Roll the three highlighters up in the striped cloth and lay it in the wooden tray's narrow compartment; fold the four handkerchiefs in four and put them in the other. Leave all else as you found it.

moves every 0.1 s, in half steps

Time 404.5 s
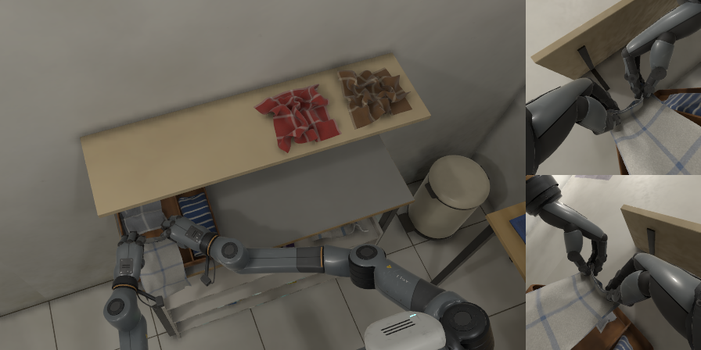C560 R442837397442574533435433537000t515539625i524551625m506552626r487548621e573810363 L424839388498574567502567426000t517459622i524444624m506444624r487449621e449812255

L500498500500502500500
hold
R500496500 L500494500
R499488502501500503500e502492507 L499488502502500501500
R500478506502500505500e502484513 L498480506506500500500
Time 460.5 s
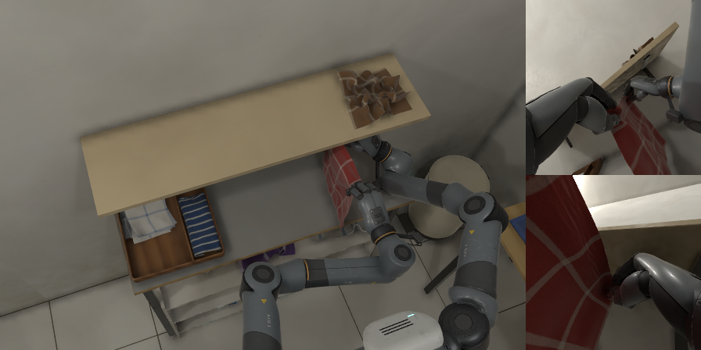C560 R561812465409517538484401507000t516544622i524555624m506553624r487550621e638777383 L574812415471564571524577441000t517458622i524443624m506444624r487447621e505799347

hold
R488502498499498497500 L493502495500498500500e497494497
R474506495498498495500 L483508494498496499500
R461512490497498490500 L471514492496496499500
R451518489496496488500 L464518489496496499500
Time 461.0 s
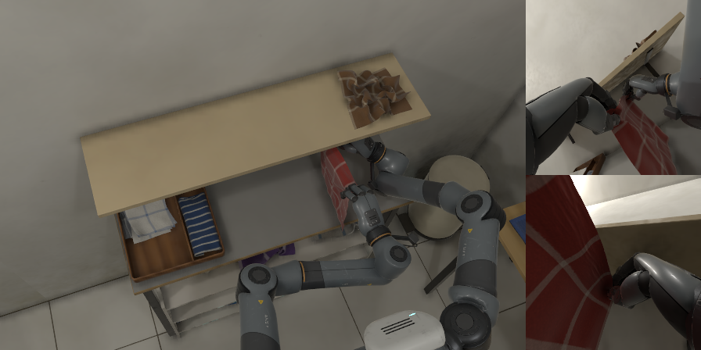C560 R555814464410523536479403508000t516544622i524555624m506553624r487550621e636776384 L569814414470565570526576440000t517458622i524443624m506444624r487447621e503800346

R447518488496496488500 L462520488496494499500
R448522486496498488500 L460524488496494499500
R452524485496500488500e481492506 L460526486496494499500t501496499i500505499
R455526484494500487500 L459528483496494501500t500497499i500504499
R453528483494500487500 L457532483t501495498i500506498m500501499
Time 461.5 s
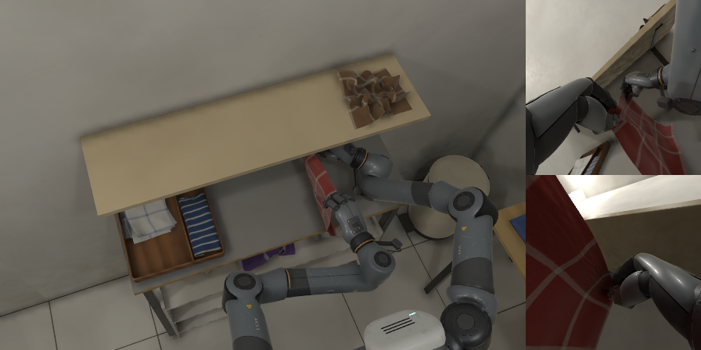C560 R541821459412535533468406513000t516544622i524555624m506553624r487550621e631775385 L558822410467568565530573439000t517457622i524443624m506444624r487447621e495804343

R456530486496500488500 L459532485496496499500t501497499i500505498r500501500e466512488
R456532486496500486500 L459534485497496497500m500501500e468510489
R459534485495500485500 L459534485498496499500
R459532485496500488500e475498504 L459534485498496499500
R459532485496500488500 L459534485496496499500
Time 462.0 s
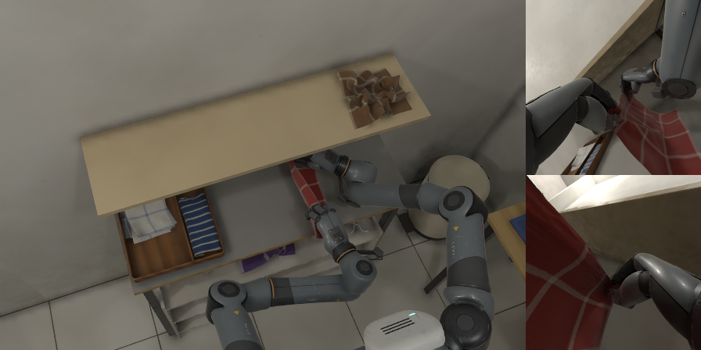C560 R529830455417546531457411516000t516544622i524555624m506553624r487550621e626776387 L546831406466570563533571438000t517457622i524443624m506445624r487448621e485807338

R458532487496500488500r500499500 L457534485496496499500
R458530487496500488500 L457534485496496499500
R457530485496500488500 L457532485496494499500
R455530484496502488500 L455530484e467504480
R453528483496502488500 L453530483499496497500e465500479
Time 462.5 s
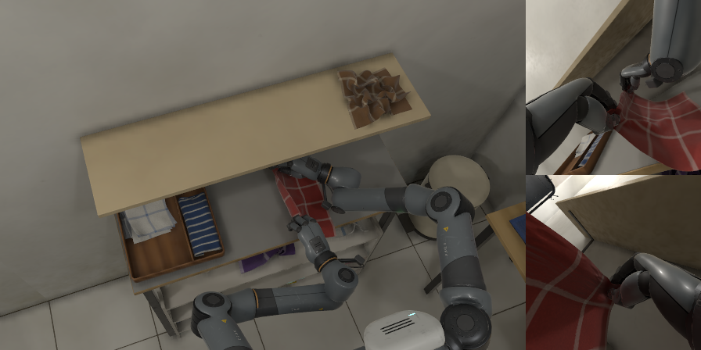C560 R518840451423557529447418520000t516544622i524555624m506553624r487549621e619778387 L534840402464572559536569438000t517457622i524443624m506445624r487448621e476810332

R453526483495500490500 L452530485497496497500
R453526483495500490500e463506502 L455528484496496499500i500504499
R453528483498500489500i499490496e460504500 L453528483496496499500
R453524483498500489500 L453526483497496497500
R451526483495500490500 L453526483496496499500
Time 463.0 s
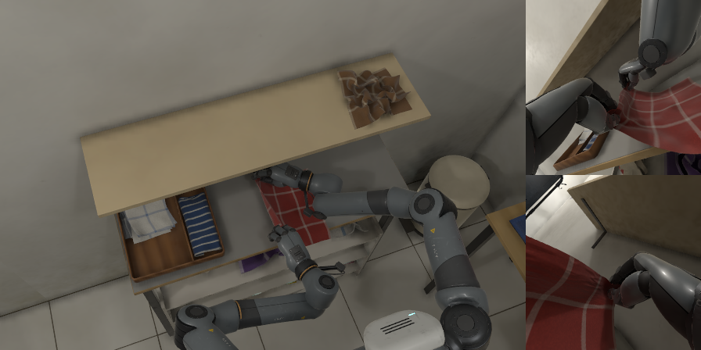C560 R504847447429565526439424523000t516544622i524555624m506553624r487549621e609780388 L521848397464575556540566437000t517458622i524443624m506445624r487448621e467811325

R451524483497500490500 L453526483496496499500
R453524483497500490500 L453524483497496497500e471494475
R462516487496500492500 L460518488498496499500
R474510491498502495500 L471512492498498499500
R487506495 L487506495
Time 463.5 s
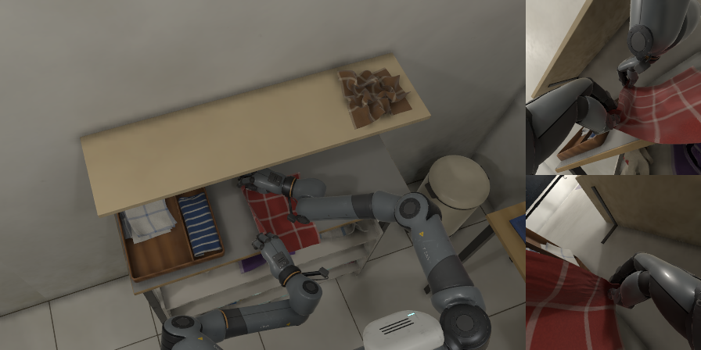C560 R494852443434571525434429526000t516544622i524555624m506553624r487549621e601783386 L511853394464577553543564437000t517458622i524443624m506445624r487448621e460810318

R496502499501500498500
hold
hold
hold
R511492504501500503500 L511494504
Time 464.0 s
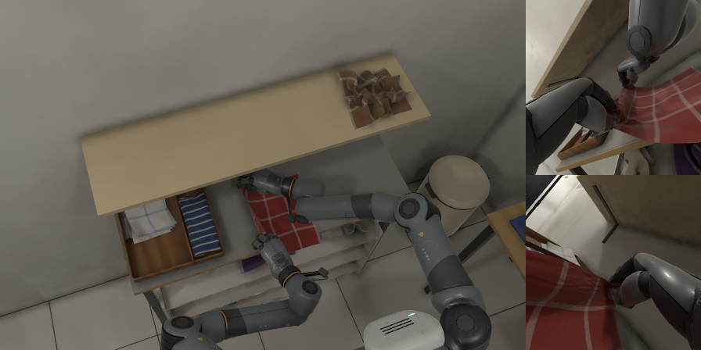C560 R494852443434571525434430525000t516544622i524555624m506553624r487549621e600783386 L511853394464577553543564437000t517458622i524443624m506445624r487448621e459810318

R524486509502500505500e518490504 L524486509502500501500
R540478514502500507500e528484506 L540476514504502501500
R551472518503500510500e538482505 L551470518503504503500
R555468519504500512500 L555468519503504503500
R553468519504498512500 L553468519504504501500
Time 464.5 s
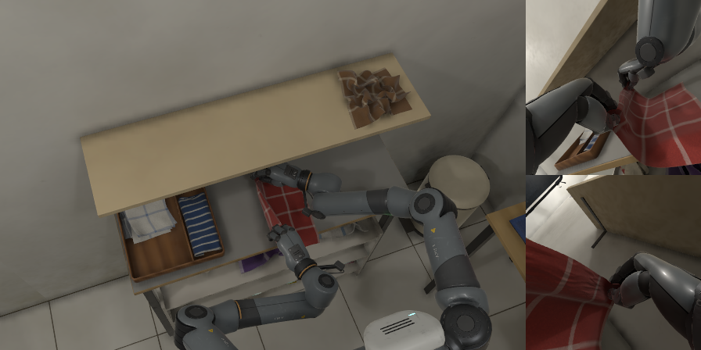C560 R506845448428564527440423523000t516544622i524555624m506553624r487549621e609780388 L523846399464575556540567437000t517458622i524443624m506445624r487448621e467811325

R552468521505498510500 L550466520504504501500e535494534
R550468520505500510500 L550464520504504501500e537490534
R550466520504500512500 L550464520504506501500e536492530
R550466520504500512500 L550462520504506501500e537492528
R548464519504500514500 L550460520504504501500e537490528
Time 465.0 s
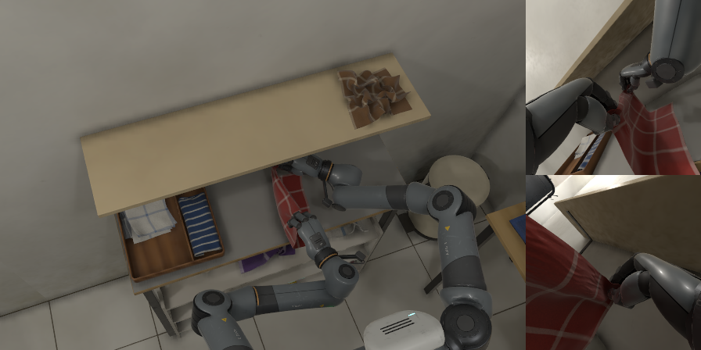C560 R520835453422555530449416519000t516544622i524555624m506553624r487549621e619777388 L537836405465572560537569438000t517458622i524443624m506445624r487448621e476809333

R546462519505500515500 L548460519504504501500e535486527
R546462521505500515500 L546458519504506501500
R544460520505500515500 L545458518505506504500
R541458521505500515500 L543456517505506504500
R541458521505500515500e513494498 L542456519504508501500
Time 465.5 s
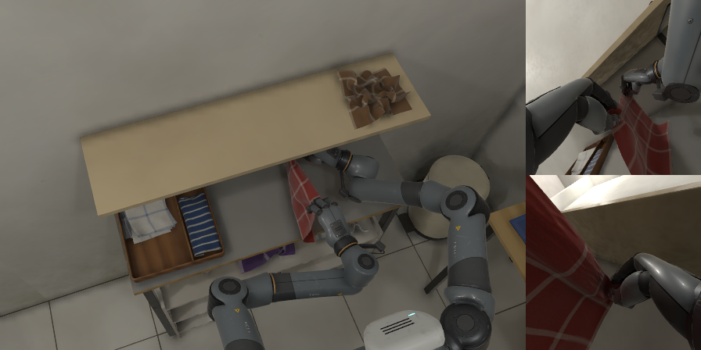C560 R533824459415542532461409515000t516544622i524555624m506553624r487549621e627775386 L549824410466569564532573439000t517458622i524443624m506445624r487448621e486805340

R543458522505500517500e514496496 L544458520504508501500
R542458519507500517500e511498498 L545456518504506501500t501495499i500505499
R544466520507500515500 L548460519504504501500t501493498i500506498m500501499
R545470518505500515500 L551468518t501495498i500505498
R538482513504500512500 L544478514i500506498r500501500e542488513
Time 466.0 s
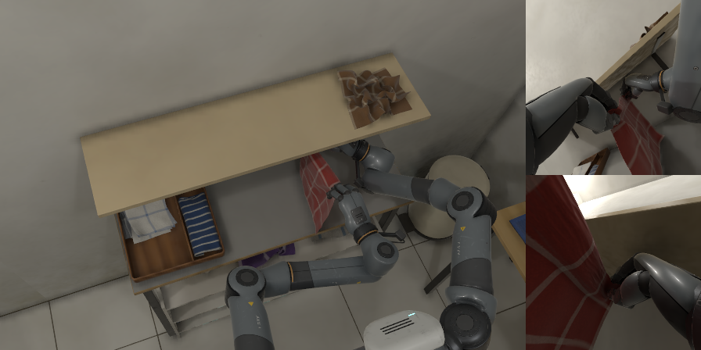C560 R545813464410528534474404510000t516544622i524555624m506553624r487549621e630775386 L562814416468567567529574440000t517457622i524443625m506445624r487448621e496800345

R526490509 L533488510t501493498i499507498m500502500e531490509
R513496507501500503500 L517494506t501491497i499508497m500503499e515492505
Lt501489497i499509497
Lt501491497
Lt501496499i500506498m500502499
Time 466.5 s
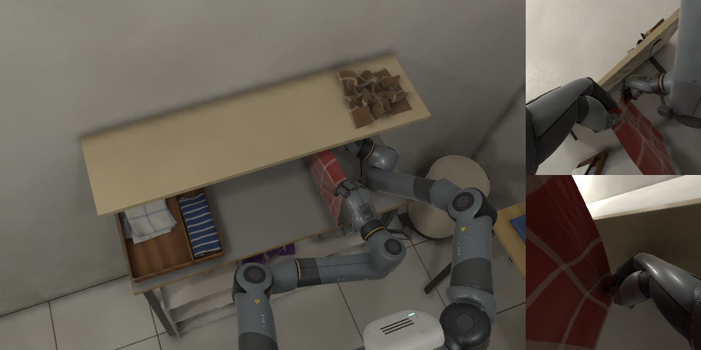C560 R547813465410526534476403509000t516544622i524555624m506553624r487549621e631776385 L565813417468567567529574440000t517456622i524443625m506445624r487449621e501799346

L501500498r500501500
hold
hold
hold
hold
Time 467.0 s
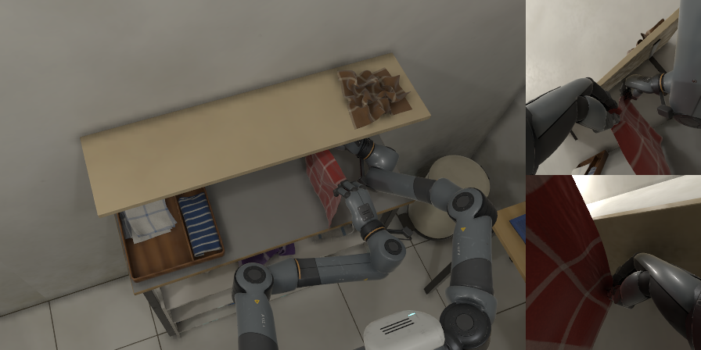C560 R547813465410526534476403509000t516544622i524555624m506553624r487549621e631776385 L565813417468567567529574440000t517456622i524442625m506445624r487450621e501799346

hold
R489502496 L493504495
R477508492499500497500 L484510492500502500500
R464516487498500495500 L472516490
R455520484498500495500 L464522487
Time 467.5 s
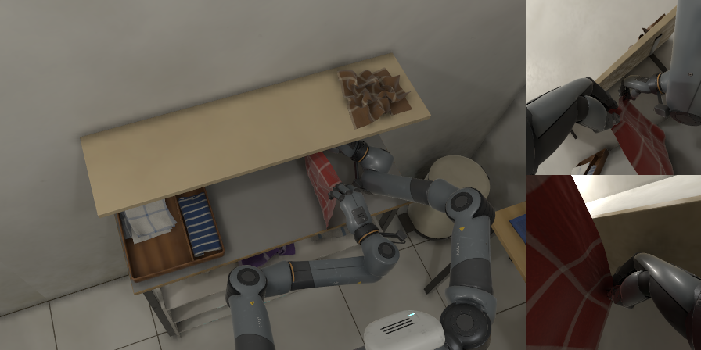C560 R541815463410528534474404510000t516544622i524555624m506553624r487549621e630777386 L561816415468567567528574439000t517456622i524442625m506445624r487450621e497800345

R453524483498500493500 L461526484
R456528486497500490500e480502503 L461528484
R457530485497500490500e475498504 L460530486
R457530485495502490500 L460532486499498497500
R459530485496500488500 L460532486497496497500e471510485
